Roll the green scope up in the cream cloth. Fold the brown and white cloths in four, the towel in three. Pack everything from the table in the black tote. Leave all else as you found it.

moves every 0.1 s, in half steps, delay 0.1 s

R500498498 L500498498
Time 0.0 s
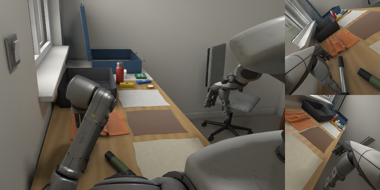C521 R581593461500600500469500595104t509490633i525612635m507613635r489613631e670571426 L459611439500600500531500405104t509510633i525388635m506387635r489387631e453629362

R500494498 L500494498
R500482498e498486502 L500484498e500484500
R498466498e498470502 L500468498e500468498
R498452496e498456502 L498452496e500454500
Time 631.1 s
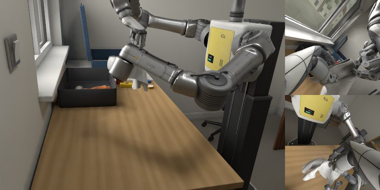C521 R498550531493600504587508451000t518549632i527559635m506557634r489546560e502520618 L487564525547519586588500452038t514476634i525422636m507422635r489456572e564561429

Rt502521490 Lt501490498i500505499m500505499r500500498
Rt502521490 Lt500499500i500502500m500502500r500501500
Rt502521490 Lt500496499i500503499m500503499r500500499
Rt502521490 Lt500503501i500501500m500501500r500500501
Rt502521490 Lt500498500i500503500m500504500
Rt502521490 Lt500494499i500503500m500503499r500500499
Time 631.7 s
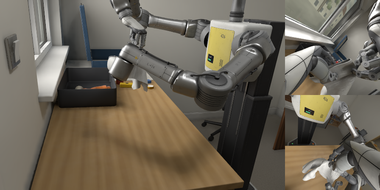C521 R498550531493600504587508451000t518549632i527559635m506557634r489546560e502520618 L487564525547519586588500452027t515470633i525427635m507426635r489456571e564561429

Rt502521490 Lt500500501i500500501m500501500r501500500
Rt502521490 Lt500502500i500499500
Rt502521490 Lt500492498i500505499m500505499r500500499
Rt502521490 Lt500499500i500502500m500500501r499500500
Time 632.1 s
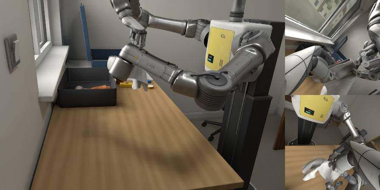C521 R498550531493600504587508451000t518549632i527559635m506557634r489546560e502520618 L487564525547519586588500452025t515469634i525428636m507429635r490456571e564561429

Rt502521490 Lt500498500i500501500m500501500
Rt502521490 Lt499504502m500499501r500500501
Rt502521490 Lt500501501i500501500m500501500
Rt502521490 Lt500497500i500504500m500504500
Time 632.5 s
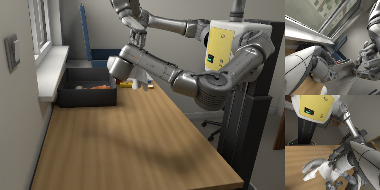C521 R498550531493600504587508451000t518549632i527559635m506557634r489546560e502520618 L487564525547519586588500452020t516467634i525431635m507430635r489457571e564561429

Rt502521490 Lt500498500i500502500m500502500
Rt502521490 Lt501492498i500502499m500503499r500500499
Rt502521490 Lt500499500i500501500m500501500r500501500
Rt502521490 Lt500496499i500502500m500502499r500500499
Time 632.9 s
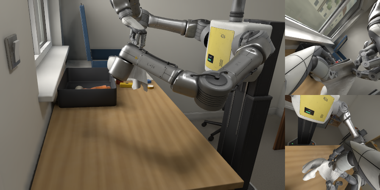C521 R498550531493600504587508451000t518549632i527559635m506557634r489546560e502520618 L487564525547519586588500452014t516464634i525434635m507433635r489456571e564561429

Rt502521490 Lt501490497i499505499m500505498r500499497
Rt502521490 Lt501483494i499508498m500508497r500500497
Rt502521490 Lt501488496i499506498r500500497
Rt502521490 Lt500495498i500503499m500503499r500500497
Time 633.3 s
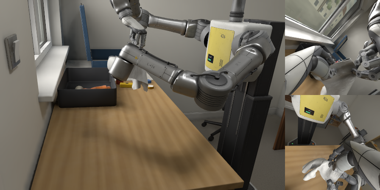C521 R498550531493600504587508451000t518549632i527559635m506557634r489546560e502520618 L487564525547519586588500452000t518455632i525438634m507438633r489456568e564561429

Rt502521490 Lt499498499i500502499m500501500r500500497
Rt502521490 Lt499500500i500501500m500500501r500499497
Rt502521490 Lt499502501i500499501m500499501r500499497
Rt502521490 Lt499503502m500499501r500499498
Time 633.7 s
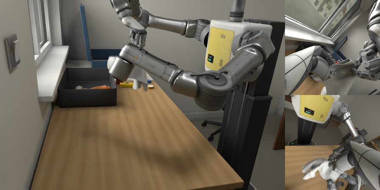C521 R498550531493600504587508451000t518549632i527559635m506557634r489546560e502520618 L487564525547519586588500452001t518456632i525439634m507438634r489456565e564561429

Rt502521490 Lt499501501r500500501
Rt502521490 Lt500491497i499505498m500505498
Rt502521490 Lt502481492i498510496m499510495r500500501
Rt502521490 Lt502478490i498511496m499511495r500499498
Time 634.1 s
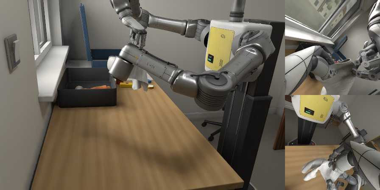C521 R498550531493600504587508451000t518549632i527559635m506557634r489546560e502520618 L487564525547519586588500452001t518456633i525439634m507439634r489455564e564561429

Rt502521490 Lt502479490
Rt502521490 Lt502479491r500499497
Rt502521490 Lt502479491i499511496r500499498
Rt502521490 Lt502478490i499512495m499510495
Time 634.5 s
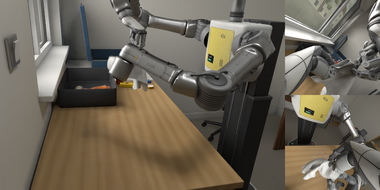C521 R498550531493600504587508451000t518549632i527559635m506557634r489546560e502520618 L487564525547519586588500452000t518455632i525439634m506441633r489454562e564561429

Rt502521490 Lt502478490
Rt502521490 Lt502478490
Rt502521490 Lt502479490i497512496
Rt502521490 Lt502479490
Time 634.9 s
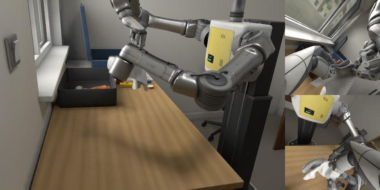C521 R498550531493600504587508451000t518549632i527559635m506557634r489546560e502520618 L487564525547519586588500452000t518454632i526440634m505443633r489454561e564561429

Rt502521490 Lt502479490
Rt502521490 Lt502478490
Rt502521490 Lt502478490
Rt502521490 Lt502478490i497512495
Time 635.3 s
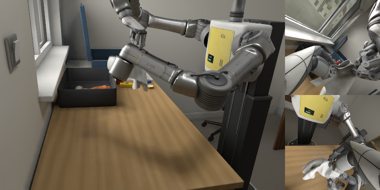C521 R498550531493600504587508451000t518549632i527559635m506557634r489546560e502520618 L487564525547519586588500452000t518454632i526440635m505443633r489454561e564561429

Rt502521490 Lt502478490m500509496
Rt502521490 Lt502478490
Rt502521490 Lt502478490i497513495
Rt502521490 Lt502478490
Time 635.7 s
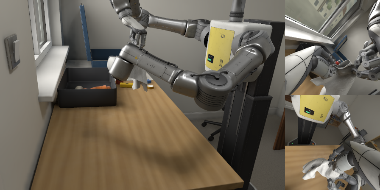C521 R498550531493600504587508451000t518549632i527559635m506557634r489546560e502520618 L487564525547519586588500452000t518454633i526440635m505443633r489454561e564561429

Rt502521490 Lt502477490
Rt502521490 Lt502477490
Rt502521490 Lt502477490
Rt502521490 Lt502477489m500510495
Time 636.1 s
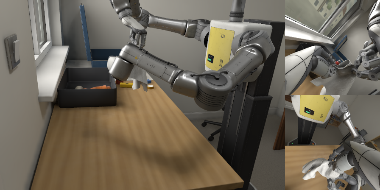C521 R498550531493600504587508451000t518549632i527559635m506557634r489546560e502520618 L487564525547519586588500452000t518454633i525439635m505443633r489454561e564561429

Rt501517492i496489495m500492496r500500501 Lt502477489i497514494
Rt500505498i497495498m501498499r500498505 Lt502477489
Rt498493502i498501500m501504501r500500507 Lt502477489
Rt498490502i499502500m501505501r500498509 Lt502477489
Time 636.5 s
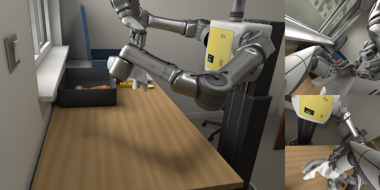C521 R498550531493600504587508451000t518548632i527560635m506557634r489545562e502520618 L487564525547519586588500452000t518453633i525439635m505444633r489454561e564561429

Rt498490502m501506502r500499506 Lt502477489
Rt499495501i500501500m500502501 Lt502477489
Rt499496500i500503500m500503500 Lt502477489
Rt499496500i500505500m500504500 Lt502477489
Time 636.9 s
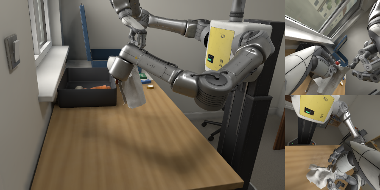C521 R498550531493600504587508451008t516538634i526562635m507563636r489544571e502520618 L487564525547519586588500452000t518453633i525439635m505444633r489454561e564561429

Lt502477489
Lt502477489
Lt502477489
Lt502477489
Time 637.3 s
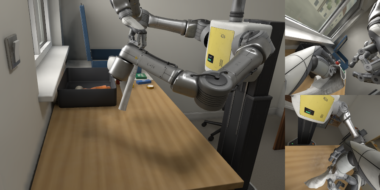C521 R498550531493600504587508451016t516534634i526567635m507567636r489544571e502520618 L487564525547519586588500452000t518453633i525439635m505444633r489454561e564561429

Rt499497500i500503500m500504500 Lt502477489
Rt499495500i500505500m500505500 Lt502477489
Lt502477489
Lt502477489
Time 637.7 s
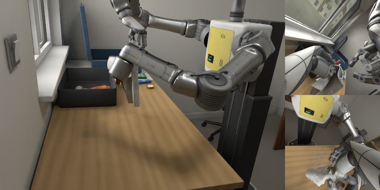C521 R498550531493600504587508451022t515532634i526569635m507570636r489544571e502520618 L487564525547519586588500452000t518453633i525439635m505444633r489454561e564561429

Lt502477489
Lt502477489
Rt500497500i500503500m500503500 Lt502477489
Lt502477489
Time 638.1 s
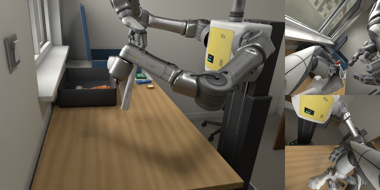C521 R498550531493600504587508451026t515529634i526572635m507572636r489544571e502520618 L487564525547519586588500452000t518453633i525439635m505444633r489454561e564561429

Lt502477489
Lt502477489
Lt502477489
Lt502477489
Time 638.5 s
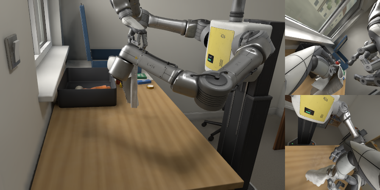C521 R498550531493600504587508451032t515527634i526575635m507574636r489544571e502520618 L487564525547519586588500452000t518453633i525439635m505444633r489454561e564561429

Rt500498500i500502500m500502500 Lt502477489
Lt502477489
Lt502477489
Lt502477489
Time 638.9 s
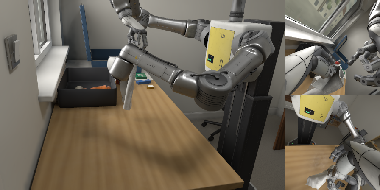C521 R498550531493600504587508451034t514525634i526576635m507576636r489544571e502520618 L487564525547519586588500452000t518453633i525439635m505444633r489454561e564561429

Lt502477489
Lt502477489
Lt502477489
Lt502477489
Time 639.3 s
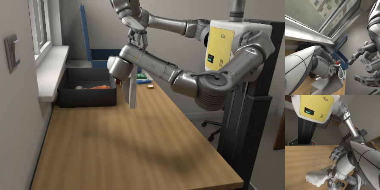C521 R498550531493600504587508451035t514525634i526576635m507576636r489544571e502520618 L487564525547519586588500452000t518453633i525439635m505444633r489454561e564561429

Lt502477489
Lt502477489
R503490506 Lt502477489
R507474513 Lt502477489
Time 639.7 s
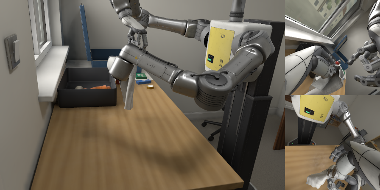C521 R498550531493600504587508451035t514525634i526576635m507576636r489544571e502520618 L487564525547519586588500452000t518453633i525439635m505444633r489454561e564561429

R508458519m500501500 Lt502477489
R510454521 Lt502477489
R510454521t500499500i500501500 Lt502477489
R510454521 Lt502477489
